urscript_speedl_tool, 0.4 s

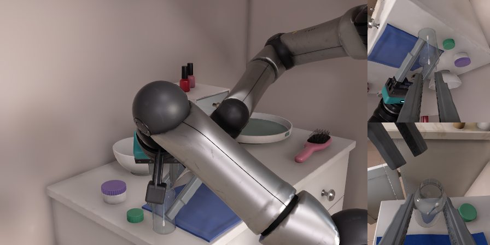R -40 370 672, -60 61 -52, -65 1 76, 43. L -34 290 638, -3 70 71, -100 -1 -3, 18. Camera 427, 0 30 96, 100 0 0

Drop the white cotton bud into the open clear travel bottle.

speedl(in_tool([0.095, 0.143, -0.054, -0.10, -0.01, 0.05]), a=5) # right
rq_move(151) # right
speedl(in_tool([0.070, 0.002, -0.174, 0.01, 0.00, -0.02]), a=5) # left
rq_move(42) # left
